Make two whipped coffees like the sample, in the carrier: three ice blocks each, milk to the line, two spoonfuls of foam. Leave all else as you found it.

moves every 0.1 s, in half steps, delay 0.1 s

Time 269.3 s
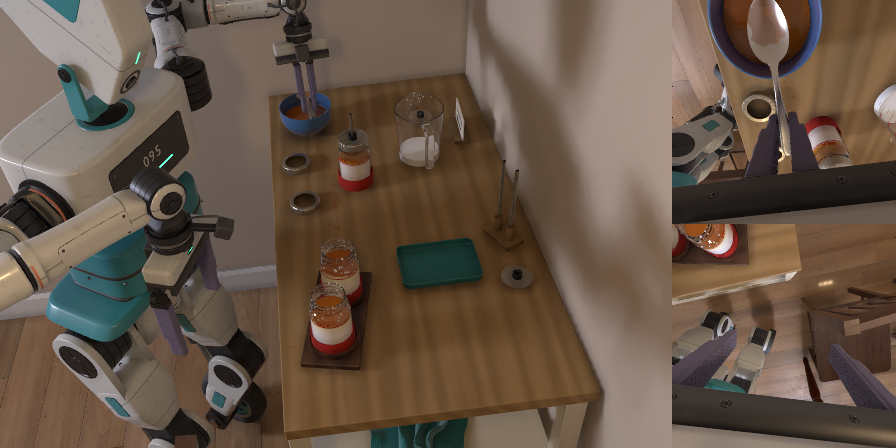C543 R423728449500600500474500403128e365662401 L462759641505595470599500517014e384696652

L500500504490500497500
L499500508479498496500
L495502513467498493500
L494504517459500492500
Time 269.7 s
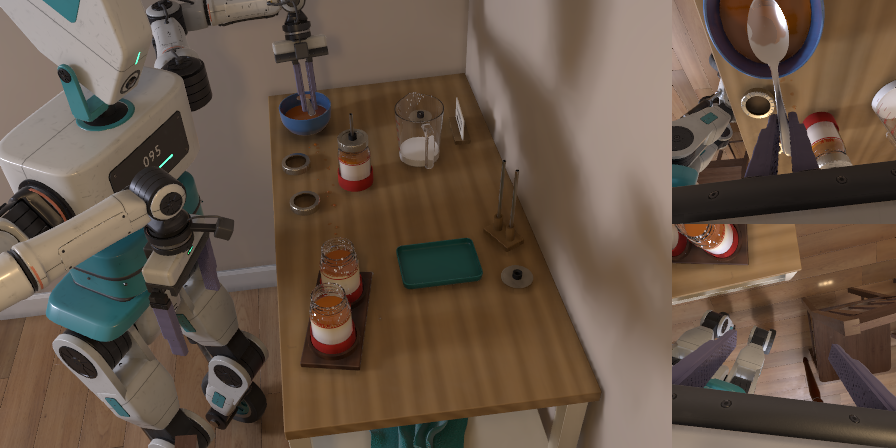C543 R423728449500600500474500403128e365662401 L462759642508591460598499517014e383698652

L496512517461500494500
L497522514471500495500
L499532510484500498500
L499536506e510522499
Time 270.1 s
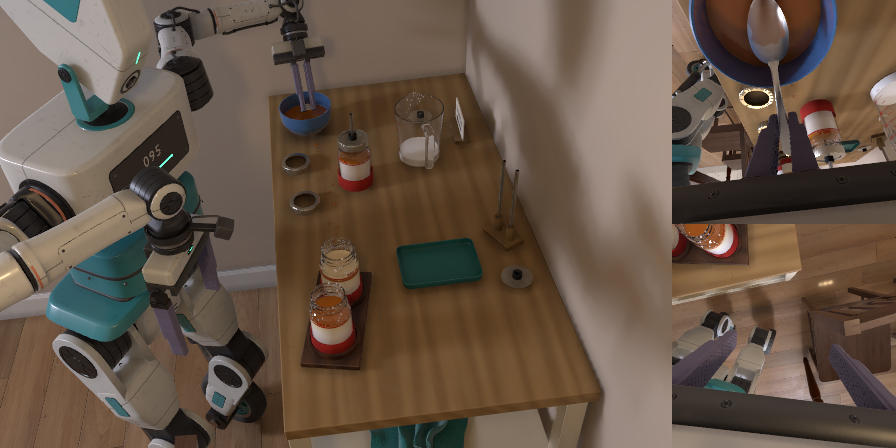C543 R423728449500600500474500403128e365662401 L461762646512577437598499518014e386705652

L499536506506500501500
L499532508514500503500
L499524506527500505500
L498518502537500506500
